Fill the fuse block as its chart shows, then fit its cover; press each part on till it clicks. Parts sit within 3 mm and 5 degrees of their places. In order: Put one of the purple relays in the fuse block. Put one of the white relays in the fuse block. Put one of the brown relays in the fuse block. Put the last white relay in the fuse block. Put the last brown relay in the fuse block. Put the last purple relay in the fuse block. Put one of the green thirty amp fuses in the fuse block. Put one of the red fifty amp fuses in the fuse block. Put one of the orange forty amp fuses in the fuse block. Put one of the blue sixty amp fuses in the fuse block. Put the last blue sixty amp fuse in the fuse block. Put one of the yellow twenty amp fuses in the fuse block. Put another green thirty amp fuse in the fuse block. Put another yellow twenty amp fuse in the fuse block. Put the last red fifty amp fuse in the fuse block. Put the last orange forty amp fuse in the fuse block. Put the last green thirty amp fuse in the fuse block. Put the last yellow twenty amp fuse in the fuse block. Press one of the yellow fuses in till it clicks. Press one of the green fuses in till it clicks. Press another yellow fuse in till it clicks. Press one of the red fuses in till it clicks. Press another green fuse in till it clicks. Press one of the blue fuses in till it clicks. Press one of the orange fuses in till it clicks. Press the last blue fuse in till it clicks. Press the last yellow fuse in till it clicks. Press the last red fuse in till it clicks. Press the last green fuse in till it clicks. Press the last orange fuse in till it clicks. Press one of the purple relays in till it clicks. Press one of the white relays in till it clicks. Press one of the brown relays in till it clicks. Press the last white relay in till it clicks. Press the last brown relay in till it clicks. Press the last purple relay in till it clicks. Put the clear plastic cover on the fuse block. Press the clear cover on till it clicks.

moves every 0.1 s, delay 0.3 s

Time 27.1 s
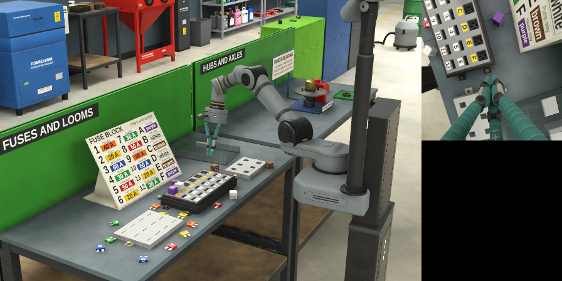C520 R505735856489598482401490504002e546643824

R501510502
R500503500
hold
hold
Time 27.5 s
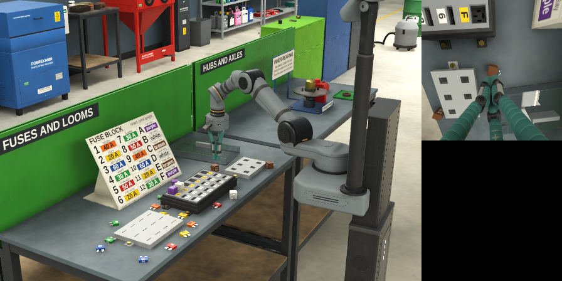C520 R511746868499600499401499485002e544647826

R500500500
R500500499501499500540
R499499496505500503540
R498499492509500506540
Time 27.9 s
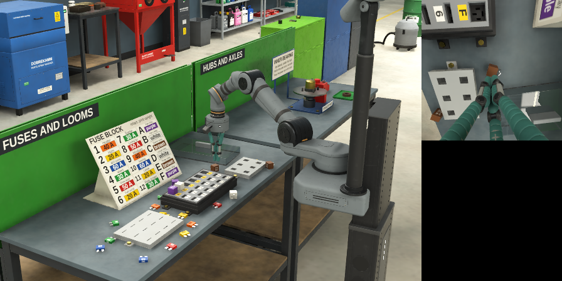C520 R511746868499600499401499485002e543648826

R497499487513500510535
R497501485516500511500
R498502486514501510500
R498503489510500507500
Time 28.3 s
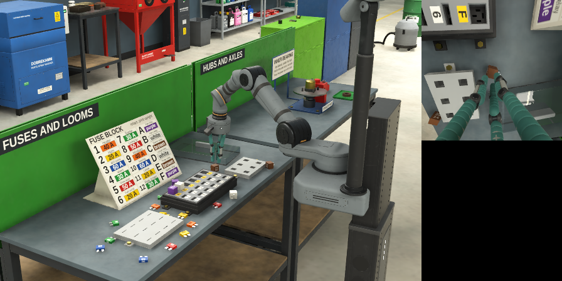C520 R510746865493599508402494484023e544642821

R500503496506500503500
hold
R500500500500500500500
R500500500
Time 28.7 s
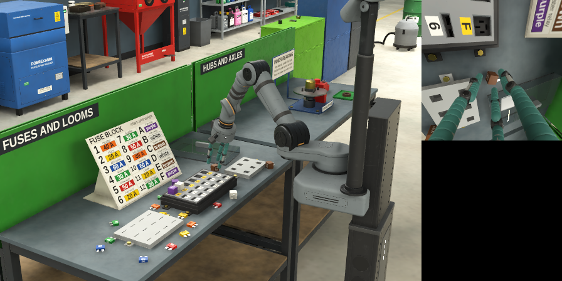C520 R509747860479594526403484482045e547634809

hold
R500500500500500500460
R500500500500500500460
R500500500500500500460
R500500500500500500460
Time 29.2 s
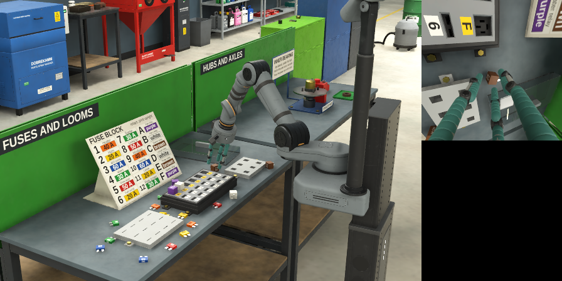C520 R509747860479594527403484482045e547634808

R500500500500500500465
hold
hold
hold
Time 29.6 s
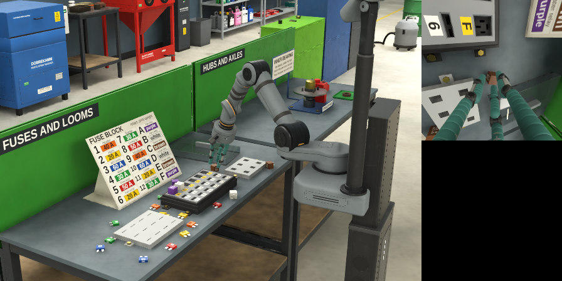C520 R509747860479594527403484482026e547634808

R499501501498500499500
R497502506491499493500
R496504511484499487500
R497506513482500486500e487531541
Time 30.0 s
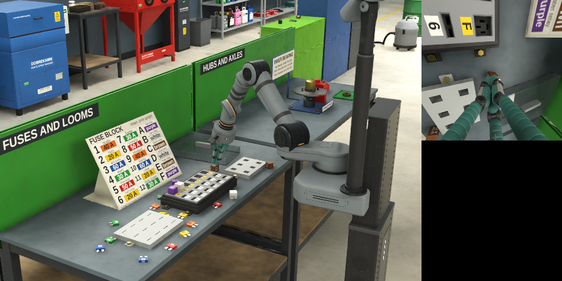C520 R509747860479594527403484482002e547634808

R498509510485500489500e490533537
R499509505491500493500e493527524
R499506501496500498500e496516510
R498504500e498506503
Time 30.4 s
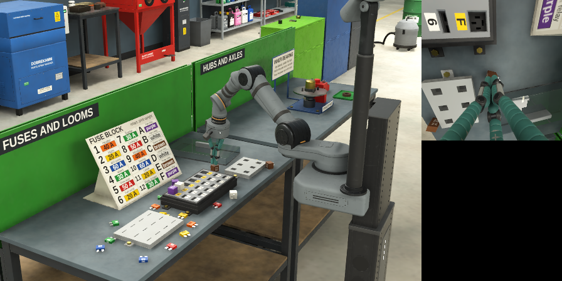C520 R508749864495600508401496484002e542642819

R495504502e498504502
R493504505
R493504507
R494502507
